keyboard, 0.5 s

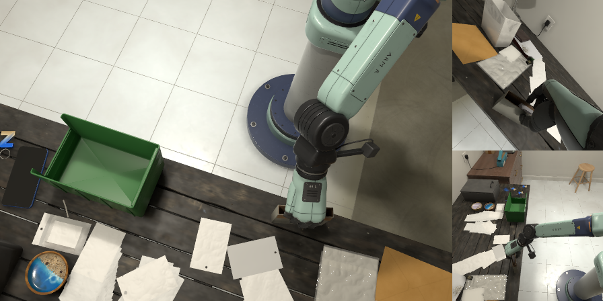R 195 812 164, 0 100 0, -4 0 -100, 9, tips 15 29 124, 15 64 126, 6 43 74, -10 41 66, -21 39 59. Camera 902, 3 94 35, 100 -3 0

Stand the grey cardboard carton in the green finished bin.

> a6 r56 w2 k1 e1 x9 thumb -1 2 0 index -1 -1 0 middle 0 0 -4 ring -1 1 -5 little 0 1 -4
